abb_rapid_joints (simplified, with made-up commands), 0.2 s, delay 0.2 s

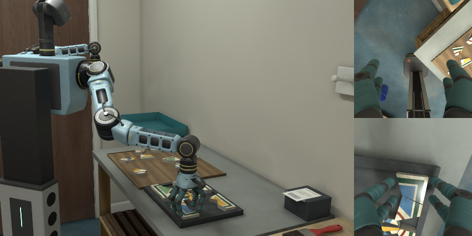R joints -53 25 82 65 -124 84 -50, -121 -679 46, 0 0 -100, -80 59 0, 61, tips 18 -39 131, 19 39 131, -19 38 131, -19 -38 131. L joints 99 20 -87 78 -83 98 -30, 511 54 326, 0 0 -100, 0 -100 0, 112, tips 19 66 131, 19 -66 131, -19 -66 131, -19 66 131. Torso joints 830. Base. Camera -1296 -1051 636, 92 33 -22, 34 -94 2
T_ROB_R: MoveAbsJ [-53.3,24.5,82.3,65.2,-123.9,84.1,-49.7], v10, fine, tool0;
T_ROB_R: g_MoveTo 61.0;
T_ROB_R: Set_thumb [18.4,-38.7,130.9];
T_ROB_R: Set_index [18.6,38.5,131.2];
T_ROB_R: Set_middle [-18.6,37.7,130.8];
T_ROB_R: Set_ring [-18.6,-37.6,130.6];
T_ROB_L: MoveAbsJ [99.3,19.5,-87.1,78.5,-82.5,97.7,-30.4], v10, fine, tool0;
T_ROB_L: g_MoveTo 111.7;
T_ROB_L: Set_thumb [18.6,66.1,131.0];
T_ROB_L: Set_index [18.6,-66.1,131.0];
T_ROB_L: Set_middle [-18.6,-66.1,131.0];
T_ROB_L: Set_ring [-18.6,66.1,131.0];
Set_torso [830.3];
Set_base [0.0,0.0,0.0];

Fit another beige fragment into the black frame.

T_ROB_R: MoveAbsJ [-51.6,18.5,78.3,85.0,-126.3,89.0,-38.0], v400, fine, tool0;
T_ROB_R: g_MoveTo 60.4;
T_ROB_R: Set_thumb [18.4,-38.4,130.9];
T_ROB_R: Set_index [18.6,38.7,131.1];
T_ROB_R: Set_ring [-18.6,-38.0,130.6];
T_ROB_L: MoveAbsJ [99.3,19.5,-87.0,78.3,-82.5,97.8,-30.4], v10, fine, tool0;
Set_base [0.0,-0.1,0.0];
